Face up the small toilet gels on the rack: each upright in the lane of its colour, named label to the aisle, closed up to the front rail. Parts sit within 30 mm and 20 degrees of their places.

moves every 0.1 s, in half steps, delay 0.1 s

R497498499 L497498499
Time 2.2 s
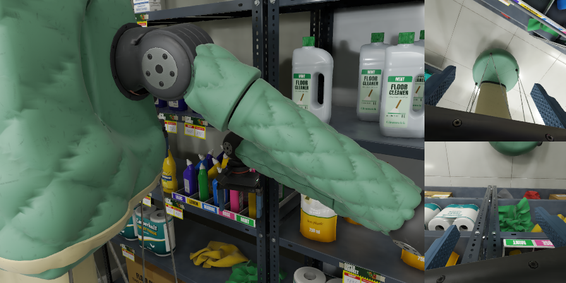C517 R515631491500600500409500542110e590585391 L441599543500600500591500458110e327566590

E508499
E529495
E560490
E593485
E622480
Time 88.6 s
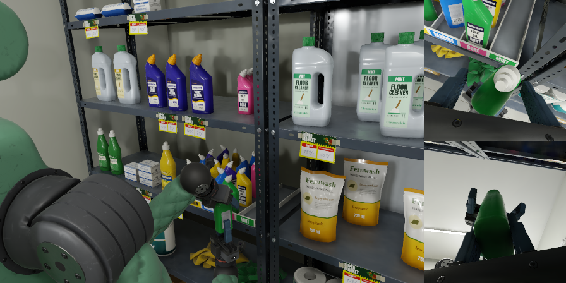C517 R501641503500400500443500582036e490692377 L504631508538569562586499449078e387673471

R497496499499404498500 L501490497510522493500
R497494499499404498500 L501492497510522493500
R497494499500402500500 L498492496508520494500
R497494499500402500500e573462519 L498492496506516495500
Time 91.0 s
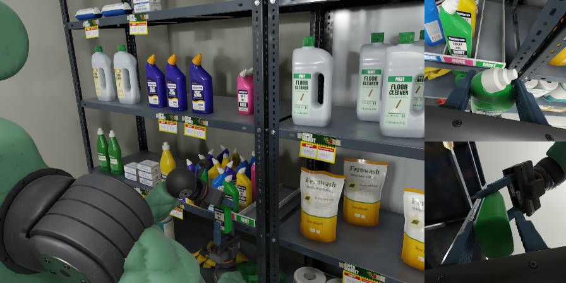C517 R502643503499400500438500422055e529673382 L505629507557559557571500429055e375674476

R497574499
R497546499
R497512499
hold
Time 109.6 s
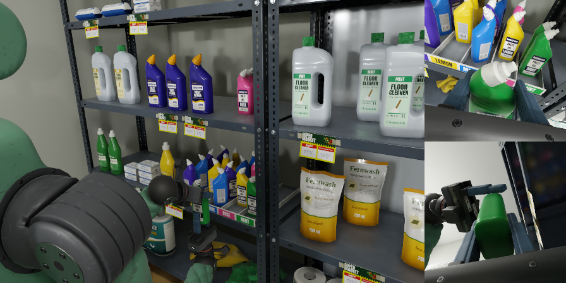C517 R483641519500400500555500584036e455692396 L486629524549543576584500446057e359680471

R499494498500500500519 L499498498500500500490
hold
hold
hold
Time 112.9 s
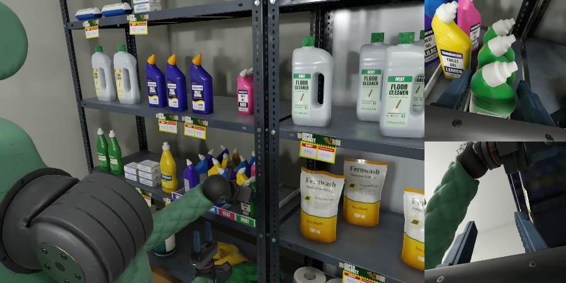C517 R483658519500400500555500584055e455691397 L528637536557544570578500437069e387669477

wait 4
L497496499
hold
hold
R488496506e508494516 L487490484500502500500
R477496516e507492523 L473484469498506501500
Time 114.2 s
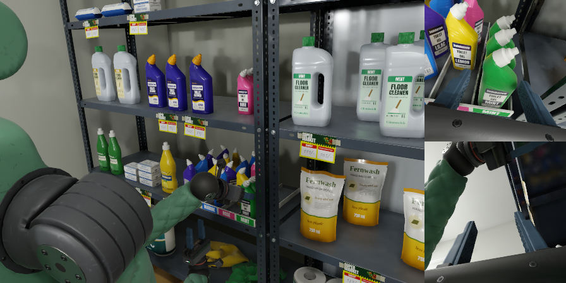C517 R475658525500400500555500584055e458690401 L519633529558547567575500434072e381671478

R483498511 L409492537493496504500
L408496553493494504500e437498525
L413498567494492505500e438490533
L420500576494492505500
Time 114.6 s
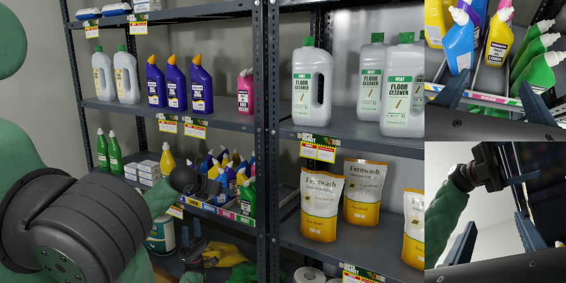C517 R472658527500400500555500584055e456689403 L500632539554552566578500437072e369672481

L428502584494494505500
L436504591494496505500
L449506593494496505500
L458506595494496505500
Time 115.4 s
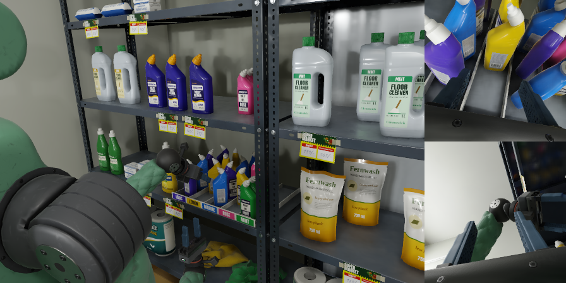C517 R472658527500400500555500584055e456689403 L482636575546562564582500442072e356664494

L515502517
hold
hold
hold
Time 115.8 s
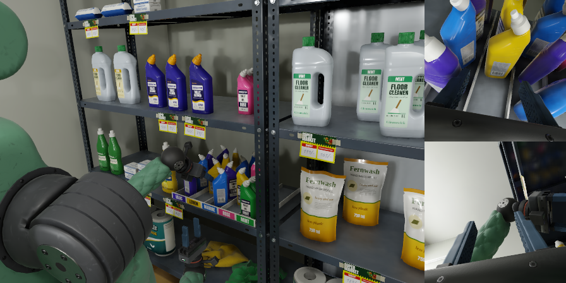C517 R472658527500400500555500584055e456689403 L484637579545563563581500442072e359661497

hold
L503498496
R504498498 L504498496
hold
L503496496
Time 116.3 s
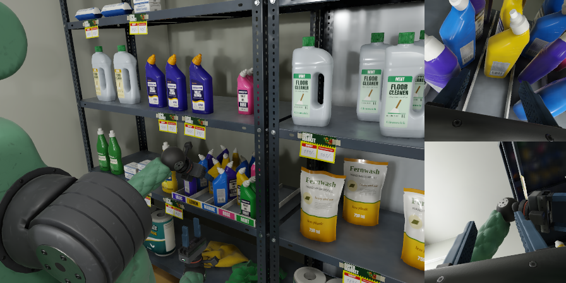C517 R472658527500400500555500584055e456689403 L484638579545563563581500442072e359661497

hold
hold
L513490507502498499500
L525484519501494497500
R501496497 L536486531501492497500
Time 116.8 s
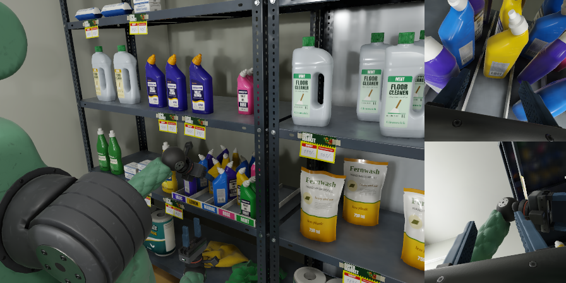C517 R472658527500400500555500584055e457689403 L485637580545562564582500442072e360661497

L539494541504492498500
L538502548505492497500
L534506550505492497500
L526510543504494498500
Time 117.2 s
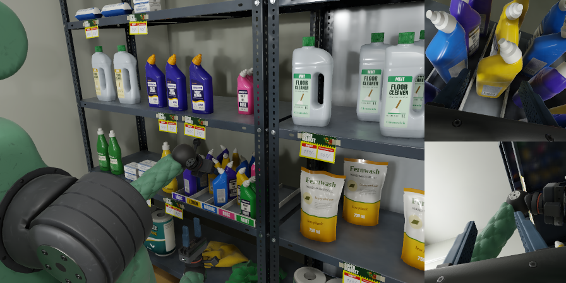C517 R472658527500400500555500584055e457689403 L492636587543561567584500446072e369657499

L519510533502496499500
L511504517502496499500
L504498503
hold
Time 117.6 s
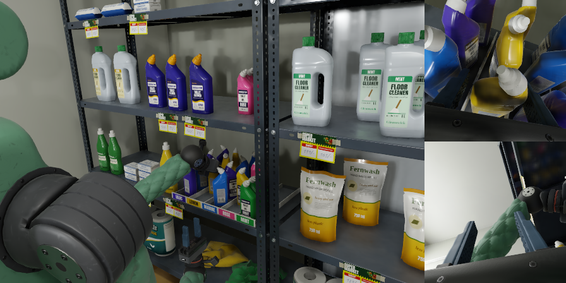C517 R472658527500400500555500584055e456689403 L497639596540559570587500450072e375655500

L499496498500500500460
L501498497500500500460
L501498497500500500460
L501498497500500500490
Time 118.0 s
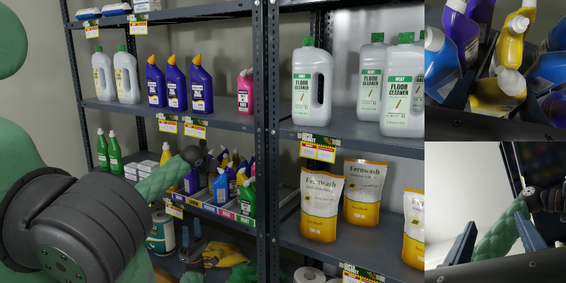C517 R472658527500400500555500584055e456689403 L498639596540559570587500451056e375655500

R501498497500498500500 L498496496500500500490
R501498497500488500500 L491488487500500500490
R501496497500480500500 L482478473
R501496497502484499500 L469468457e475510499
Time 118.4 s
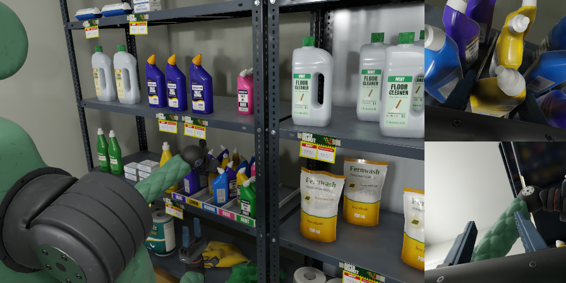C517 R473658527500400500553500585055e457689403 L497639596540559570587500451055e374655499

L459462442e464514496
R499496498500498500500 L453464430
L455468420
L457476407
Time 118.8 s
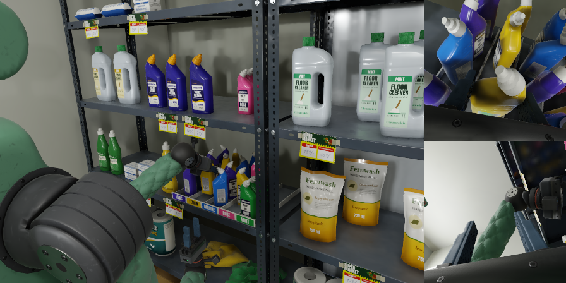C517 R473658527500400500545500589055e459689403 L489632584540559570587500451055e367659498

L462482398500502500500
L470488392e472532467
L474494392e477530467
L479500392e484532463
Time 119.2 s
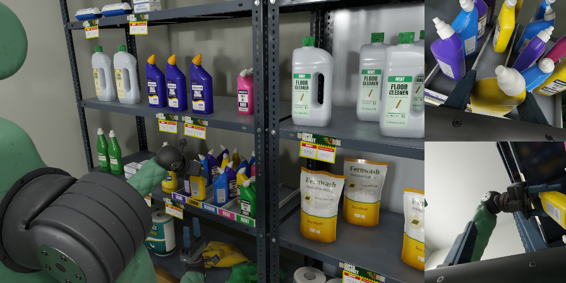C517 R473658527500400500545500589055e459689403 L480628563541559570587500450055e360666491

L483502396e490530462
L489502403e494526465
L492502417e498522470
L494502436e500516478
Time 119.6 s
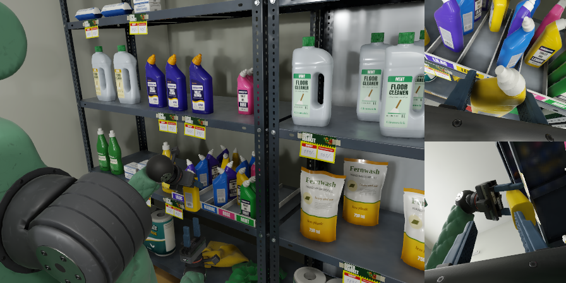C517 R472658527500400500545500589055e459689403 L476629542541559570587500450055e356673483

L499502453500498500500
L501498475
L501498488
hold
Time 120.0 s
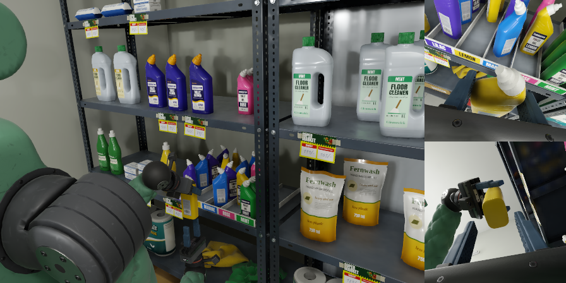C517 R473658527500400500545500589055e459689403 L475630532540559570587500451055e356676479

hold
R500460496500506500500
R500424496500510500500
R500414496501510502500
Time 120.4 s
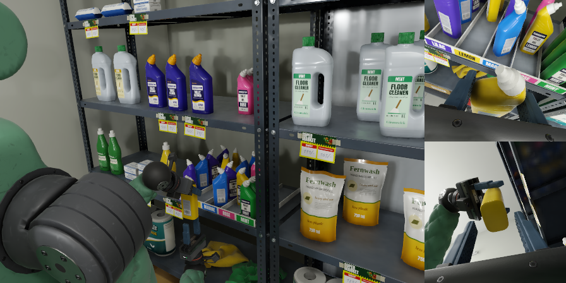C517 R473652527500400500547500588055e458690403 L476630532540559570587500451055e356676479

R502430495500510500500
R501456497500508500500
hold
hold
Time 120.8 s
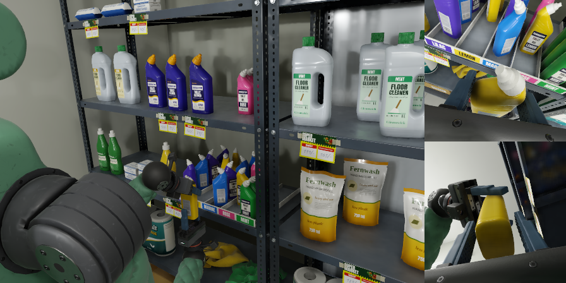C517 R473640527500400500553500585055e456690401 L475630532540559570587500451055e356676479

R501498497500500500460
R500496496500500500460
R500496496500500500460e511498508
R501496497500500500490
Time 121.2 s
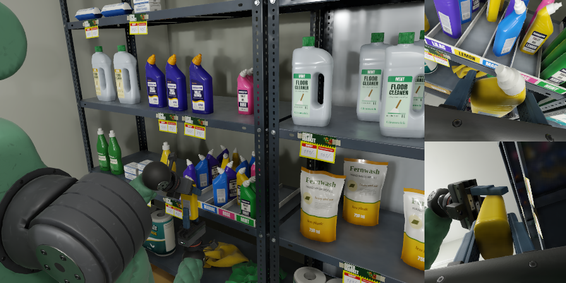C517 R473640527500400500553500585037e455690401 L475630532540559570587500451055e356676479

R501498497502500499490 L502498499500500500522
R501498497502500499490
hold
hold
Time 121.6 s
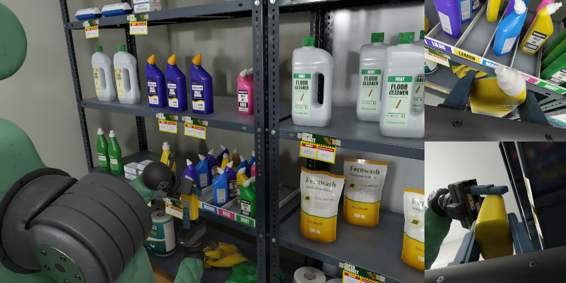C517 R473641527500400500553500585037e456690401 L476630532540559570587500451057e357676479

hold
hold
R499496498500496500500 L500496496500502500500
R499496498500478500500 L500496496500506500500
R501496497500456500500 L500496496502510499500
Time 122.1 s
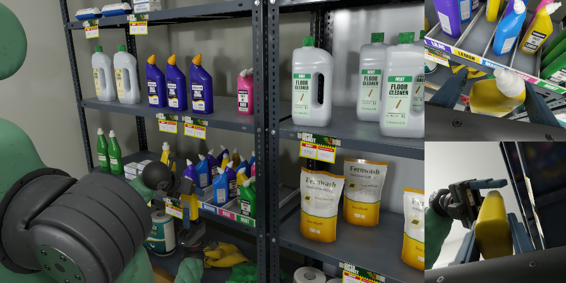C517 R472641527500400500550500586036e457690401 L476630532541559570586500450077e356676479

R501494497500430500500 L502494495502514499500
R501494497500410500500 L503492492501518502500
R501496497500400500500e586490506 L501492493501516502500
R501496497500398500500 L502494495500512500500
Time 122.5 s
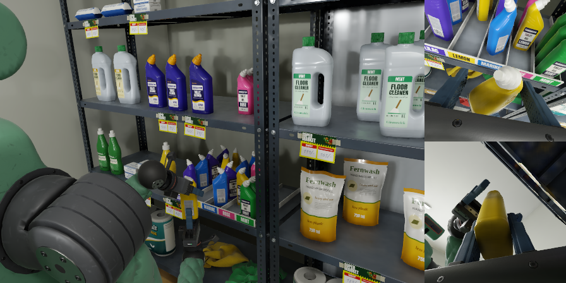C517 R473641527500400500498500600036e467690400 L476629531548559565581500441077e353675480

R501496497499398498500 L503496496500508500500
R499494498501400497500
R499496498502398499500e577474519 L499498498500500500500
R499494498500398500500
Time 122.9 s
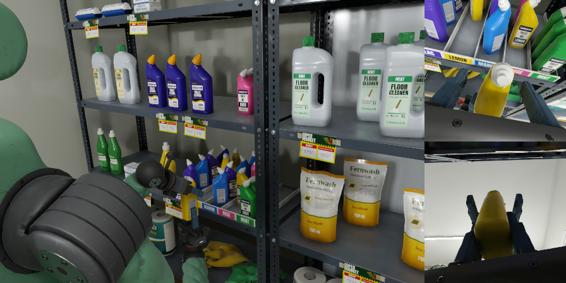C517 R473641527500400500429500571036e484687401 L476629531551559563578500437077e351674481

R501496497499400498500
R501496497502398499500
R499494498502400499500e559466528
R497494499500398500500
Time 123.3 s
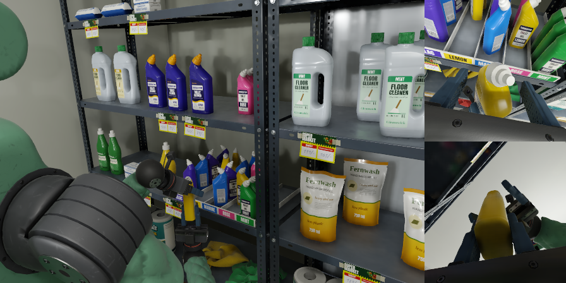C517 R473641527500400500400499504036e499682404 L476629531551559563578500437077e351674481

R499494498500398500500
R499496498502400499500e551462530
R499496498502420499500
R501494497502442499500
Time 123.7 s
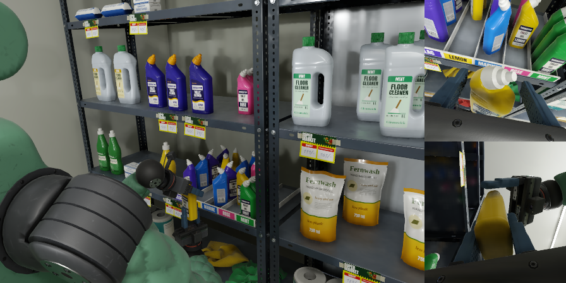C517 R473641527500400500423500436036e511675408 L476629531551559563578500437077e351674481

R498494496500468500500
hold
R497496499
L499496498500500500460
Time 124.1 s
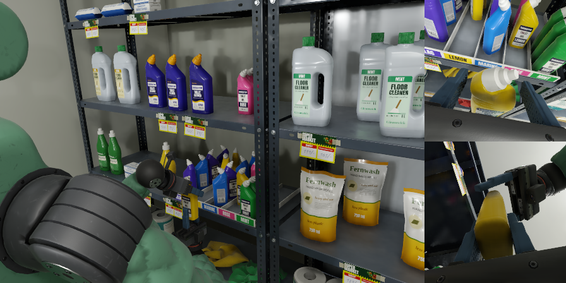C517 R473641526501400500437500422036e515672409 L476629531551559563578500437077e351674481

L499496498500500500460
L499496498500500500460
L498498496500500500460
R499496498502500499519 L498498496500500500490
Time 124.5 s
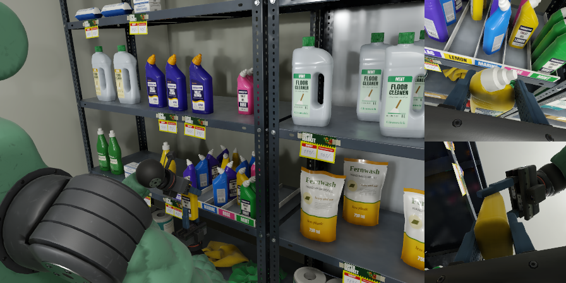C517 R473641527501400500437500422036e515672410 L476629531551559563578500437056e351674481

L499498498500500500490
R499494498 L497496499500500500490
hold
R499502498
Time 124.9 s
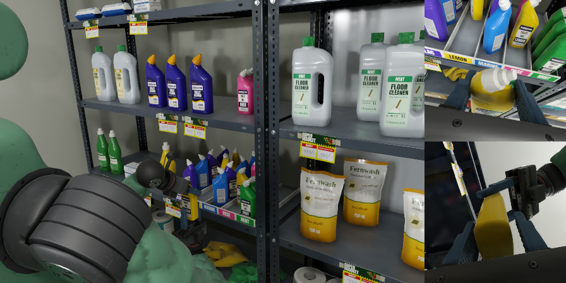C517 R473640527500400499437501422055e515672410 L476629531551559563578500437055e351674481

R499528498
R497558499
R496574497e470508515
R497574499
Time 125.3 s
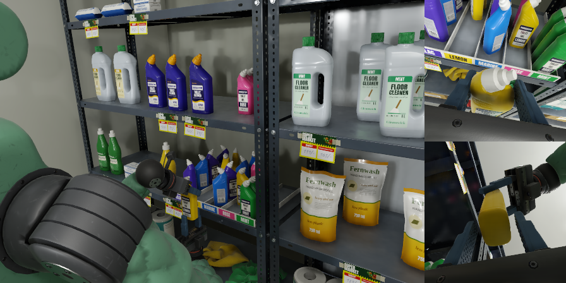C517 R473649527500400499437501422055e512673410 L476629531551559563578500437055e351674481

R499546498
R499514498
hold
hold
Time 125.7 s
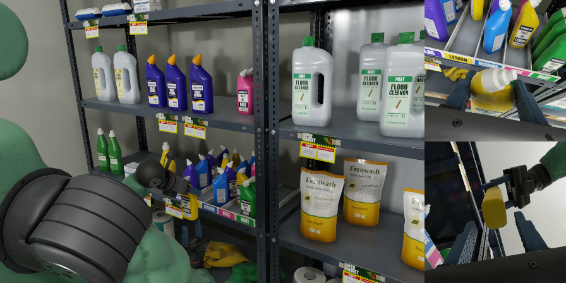C517 R473658527500400499437501422055e508674412 L476629531551559563578500437055e351674481

hold
R499496498
hold
R497496499 L497496499
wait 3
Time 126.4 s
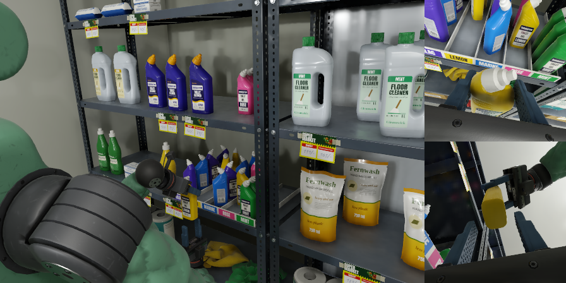C517 R472658527500400499437500422055e508674412 L476629531551559563578500437055e351674481

L519494506
L539490516
L565486526502500499500
L580484534
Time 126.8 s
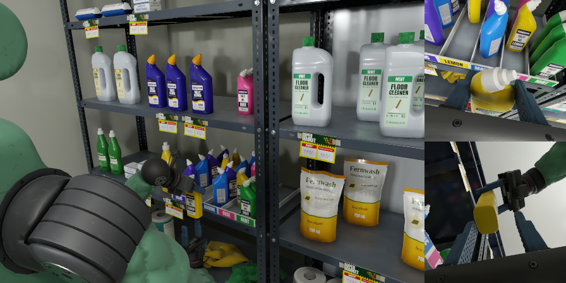C517 R472657527500400499437500422055e508674412 L482628533551559563578500437055e355673482

L590486540501500497500e573468526
L597490545501500497500
L596500548
L591510551
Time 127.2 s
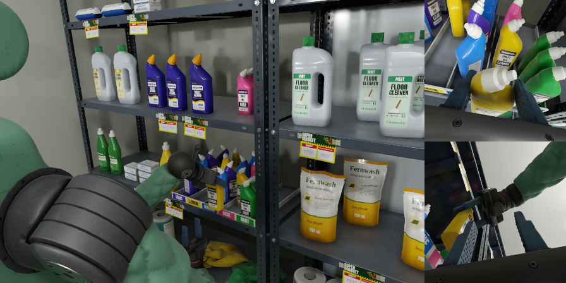C517 R473658527500400499437500422055e508674412 L502627543551558564578500438055e370667487

L572522549
L557530547
L535532538500500500500
L518526531498500501500
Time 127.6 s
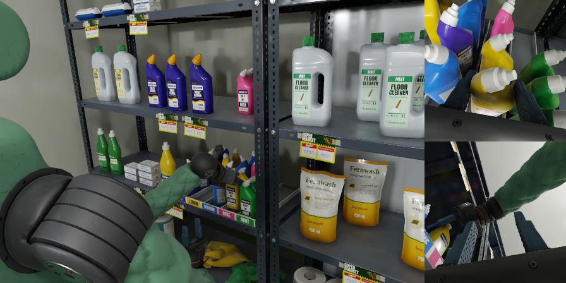C517 R473658527500400499437500422055e508674412 L517633554551558564578500437055e382663489

L505516515
L500508504500500500514
hold
hold
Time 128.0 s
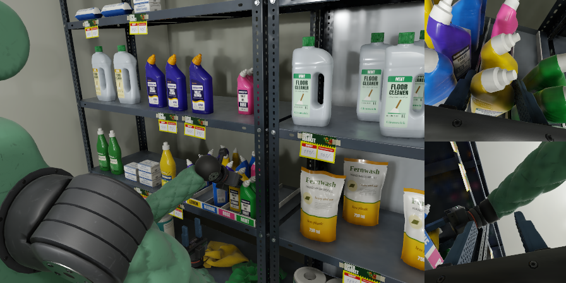C517 R473657527500400499437500422055e508674412 L519637557551559563578500437063e384662489

hold
hold
L497498499
hold
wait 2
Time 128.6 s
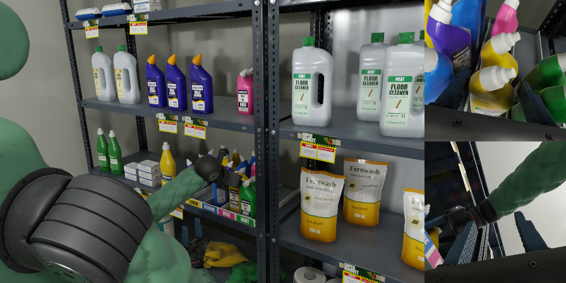C517 R473658527500400499437500422055e508674412 L519637557551559563578500437069e384662489

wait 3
L496496500
Le497494508
hold
hold
L485490479500506500500
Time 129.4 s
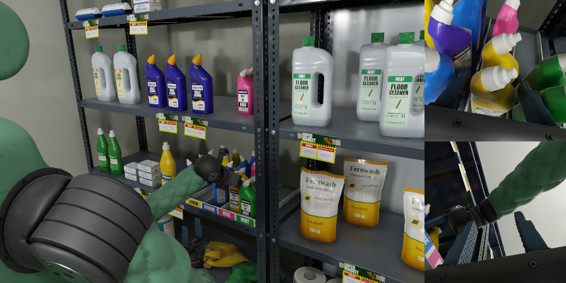C517 R473658527500400499437500422055e508674412 L518637557551559563578500437069e383662489

L470484463498510501500
L456482462498508501500
L444482470497504504503
L429486489
